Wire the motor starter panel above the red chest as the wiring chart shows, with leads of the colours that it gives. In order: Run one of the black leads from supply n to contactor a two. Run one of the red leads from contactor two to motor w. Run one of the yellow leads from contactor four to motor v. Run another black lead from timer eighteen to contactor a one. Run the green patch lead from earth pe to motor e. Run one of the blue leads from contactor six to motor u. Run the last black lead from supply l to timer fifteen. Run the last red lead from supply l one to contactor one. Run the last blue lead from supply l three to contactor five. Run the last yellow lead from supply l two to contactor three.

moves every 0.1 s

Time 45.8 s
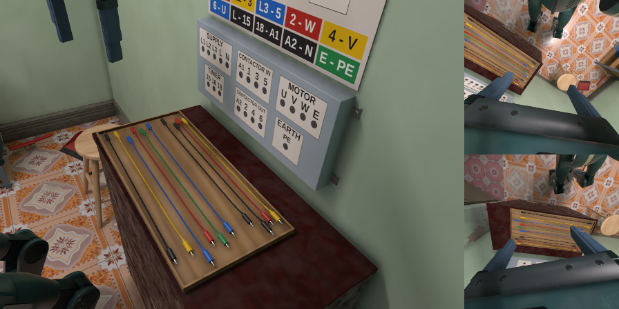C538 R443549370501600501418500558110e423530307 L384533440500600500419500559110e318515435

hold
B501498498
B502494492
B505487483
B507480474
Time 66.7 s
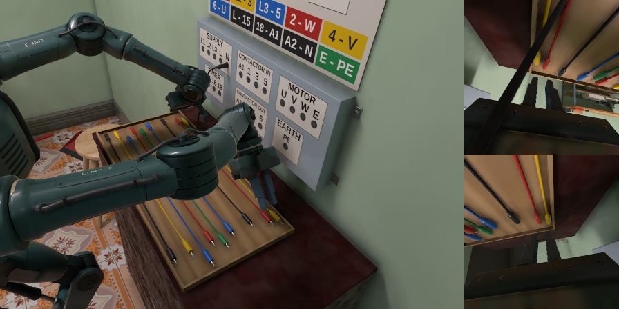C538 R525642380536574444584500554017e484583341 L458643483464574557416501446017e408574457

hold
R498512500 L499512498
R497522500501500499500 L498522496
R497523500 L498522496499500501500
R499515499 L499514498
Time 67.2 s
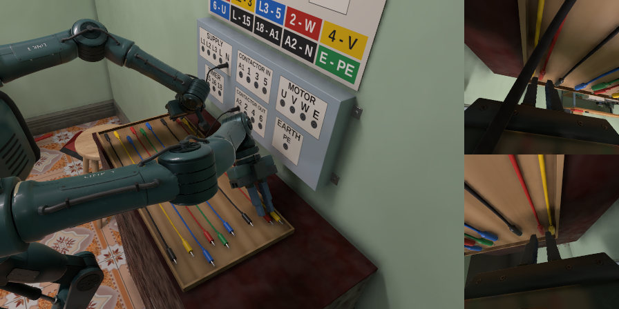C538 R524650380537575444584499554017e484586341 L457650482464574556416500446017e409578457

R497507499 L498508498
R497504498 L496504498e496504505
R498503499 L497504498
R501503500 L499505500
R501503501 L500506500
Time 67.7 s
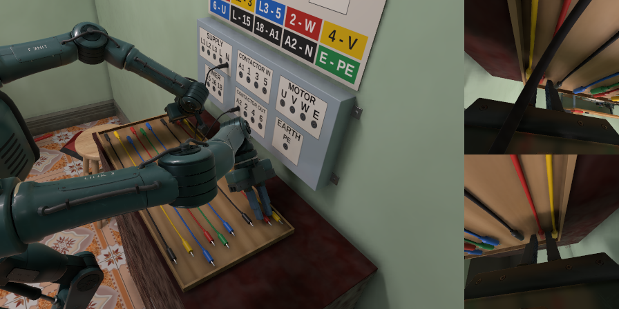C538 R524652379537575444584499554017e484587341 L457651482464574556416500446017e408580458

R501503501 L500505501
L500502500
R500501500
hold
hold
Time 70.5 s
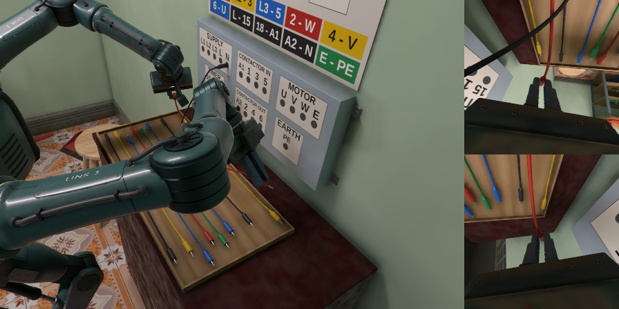C538 R519622380556578472557488582011e487568322 L458623474497579561402511482011e393559465

R492472493506483499500 L504482477499518494500
R492474494506483499500 L506486473499518494500
R493474496506482499500 L508488470498518495500
R493473497506482499500 L511488467498518495500e495491498
R493473498505482499500 L515489465498517494500e499491496
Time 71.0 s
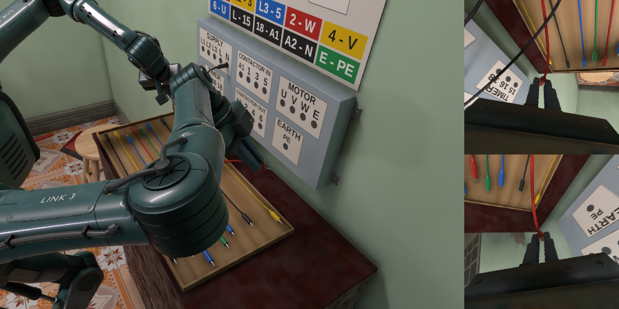C538 R515609377562578498530479593011e486563303 L461617461522579557403520510011e387553467

R494474500505483499500 L517489464498518494500e502494495
R495476503506483499500 L519490464498518494500e503497496
R495478504506482499500 L520491464498518494500e505498495
R496482505506482499500 L521493464498518494500
R497485505506482499500 L521495466498518494500
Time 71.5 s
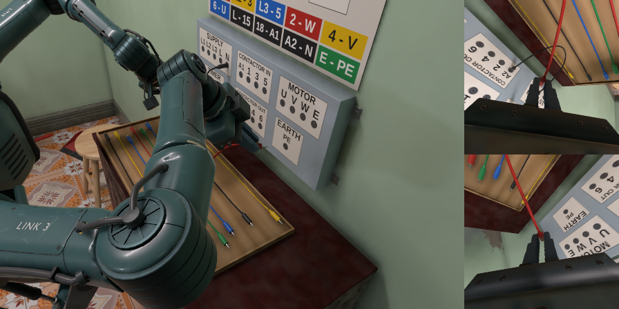C538 R512596378559575528496468595011e483562290 L472611440549576542415532542011e389551464

R498491507506482499500 L520501470498518494500
R499494508506482499500 L520504474499518494500
R503499511506482499500e496509484 L522509480499518494500e505510502
R508500513506482499500e497509488 L525513487498518494500e504513504
R515501515506482499500e500510495 L527515496498517494500
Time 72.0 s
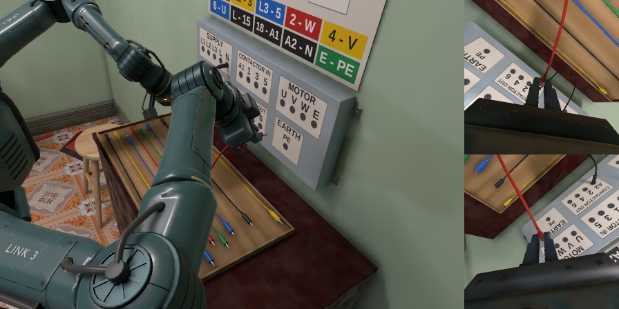C538 R514594384548570553466459585011e482567281 L484615429567571521436541565011e392556465

R521500517506484499500e502510499 L528514505498516494500
R525500518505487499500e505507508 L529511511499513495500
R527500518503491499500e506504512 L529507516499509497500
R527500517502495499500 L527504517499505498500
R525501515 L524502516500502499500
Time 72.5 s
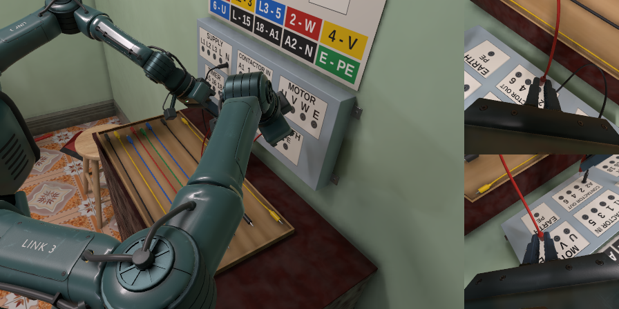C538 R526594392538566565451455575011e484570285 L498619435574567508451546574011e394564467

R518500511 L518500512
R512500507 L512499508
R506499503 L506499504
hold
hold
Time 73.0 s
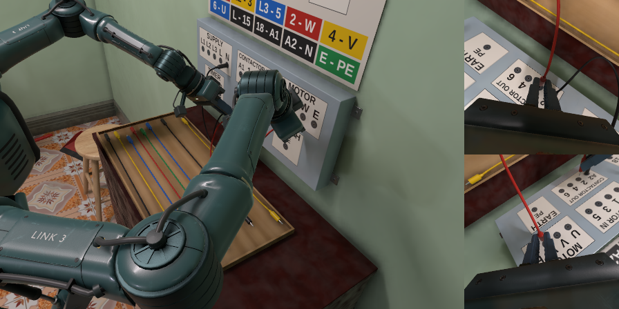C538 R531594396538566565451454574011e486570290 L503619439574567508451545575011e396566466

hold
hold
hold
R501499501 L501501501
R503498502 L502501502
R504497503 L502501503
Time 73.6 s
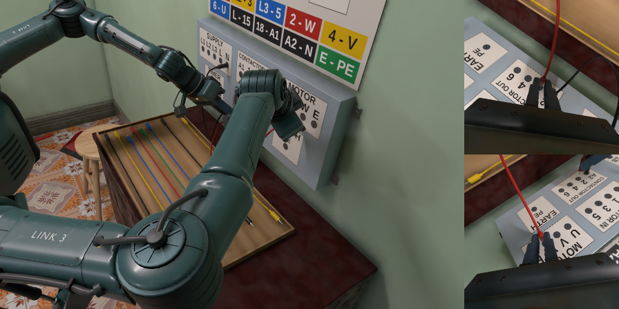C538 R532593396538566565451454574011e486570291 L504619439574567508451545575011e396566466

R504497503 L503500503
R504497503 L503500503
R504498503 L504500502
R505500502 L504500503
R505500502 L505500503
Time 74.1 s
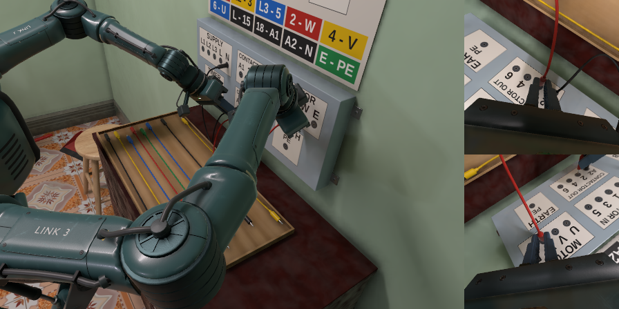C538 R534592398538566565451454575011e486570293 L505620441574567508451545575011e397567465

R505500503 L505500503
R504500503500499499500 L505500503
R506500503 L505500505e502499498
R507500503 L506500505e503498497
R508500504 L506500506
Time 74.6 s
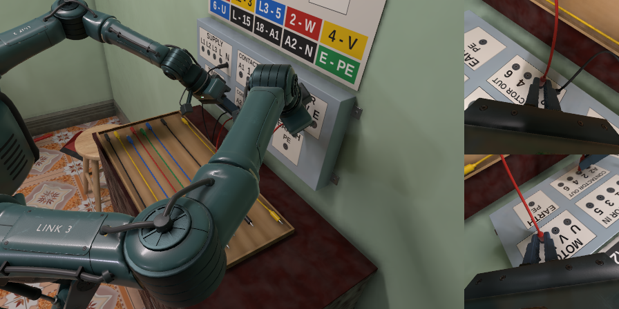C538 R536592399537566565450455574011e487570295 L507619442574567507452546575011e398567464

R507500503 L506500506
R508500504 L507499508
R510500505501501499500 L508499509
R511500505 L509499509
R511500505 L510500510
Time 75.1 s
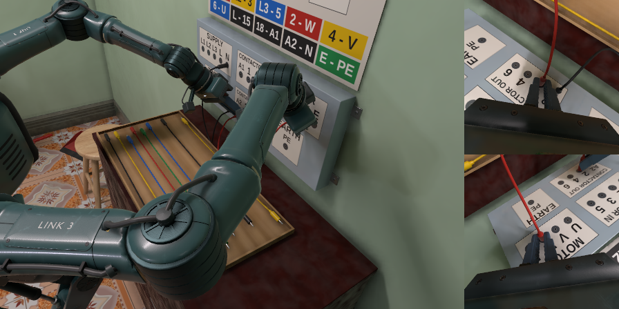C538 R537592400537566565450455574011e487570297 L509619443573568506452546575011e399567464

R507500503 L506500507
R505500502 L504500505
R503500501 L502501503
R501500501 L501501501
R500500500 L499501500
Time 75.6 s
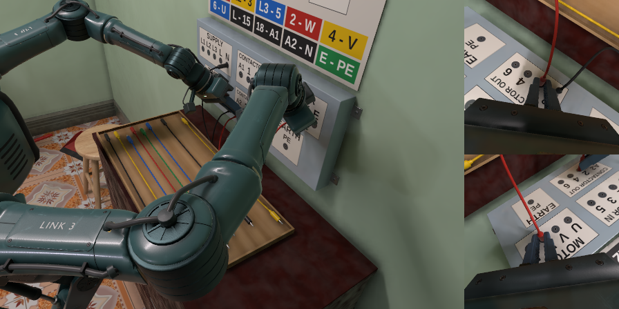C538 R537592400538566565451455574011e487570296 L509619443574567507452546575011e399567464

R499500499 L498501499
hold
hold
R499499500500500500510 L499501500500500501510
R500499500500500500506 L499501500500500501506
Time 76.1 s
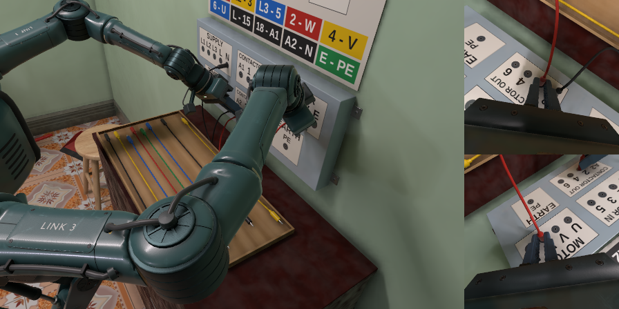C538 R537592400538565566450454574013e487570295 L509619443574566508451546575014e399567464

L500500500
hold
hold
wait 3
R498498497 L497497500
R495494494 L492494499
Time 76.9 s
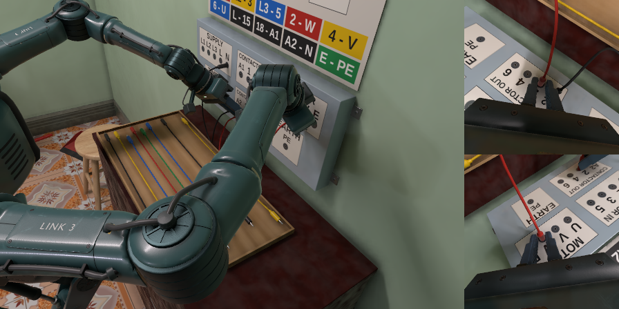C538 R537592400538565566450454574017e487570295 L509619443574567508451545575017e399567464

R488490487 L483490495
R480488482 L476488490e484486508
R471488478499502501500 L468487484500499500500e482484508
R464488476499503501500 L463488479500497501500e483483506
R462491475497507501500 L461491479500493502500e487483502
